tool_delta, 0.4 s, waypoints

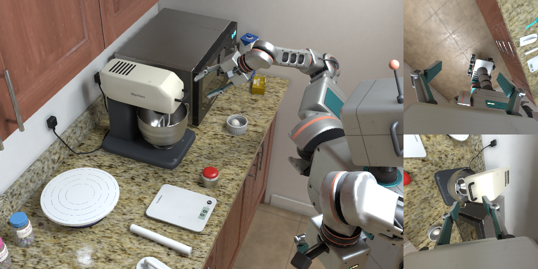R 30 990 1476, -70 66 28, -61 -75 25, 65. L 239 819 522, 0 100 0, -40 0 92, 144. Camera 2262, 1 64 77, 100 -2 0

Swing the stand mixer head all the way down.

R500501481500500500500 L500500500
